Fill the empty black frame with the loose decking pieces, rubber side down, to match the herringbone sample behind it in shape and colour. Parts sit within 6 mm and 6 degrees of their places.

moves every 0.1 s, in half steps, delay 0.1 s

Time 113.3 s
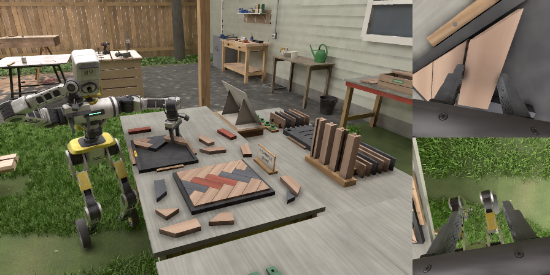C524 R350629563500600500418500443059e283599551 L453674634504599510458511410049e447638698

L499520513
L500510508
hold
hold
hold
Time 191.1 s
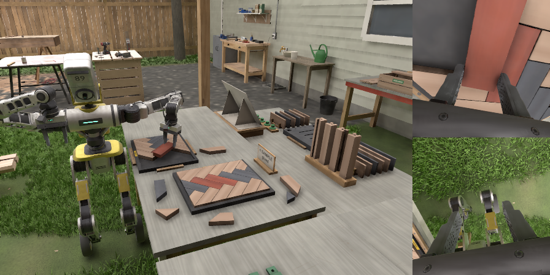C524 R338629528500600501406500465059e270598534 L447671611489599505410488542049e452623680

hold
L501502502
L501508502501500502500
L500522500
L500532500
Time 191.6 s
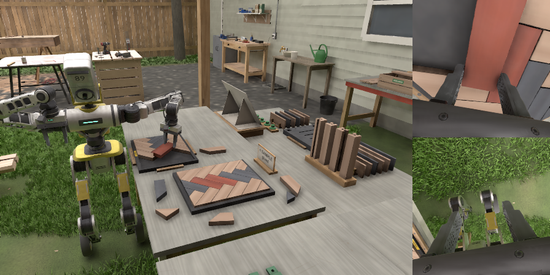C524 R338629528500600501406500465059e270598534 L447672611488599506410487542049e452623680

L495530505e495504505
L494522508
L495510505
L499502502
hold
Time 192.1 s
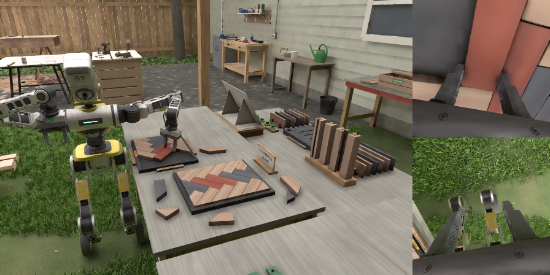C524 R338629528500600501406500465059e270597534 L447678612488599506410487542049e451623681

hold
L500500500500500500510
L500500500500500500509
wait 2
L500492500
L500478500
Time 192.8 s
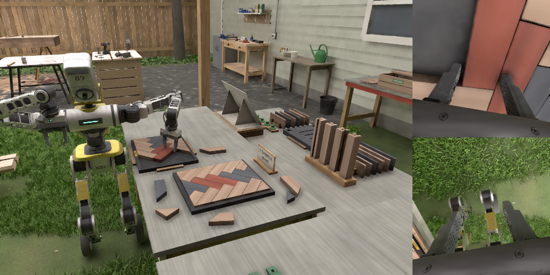C524 R338629528500600501406500465059e270598534 L447678612488599506410487542058e451623681

L511468503499496498508
L533466506501490496500
L563470512503482489500
L595480520504474484500
L615490526503468482500
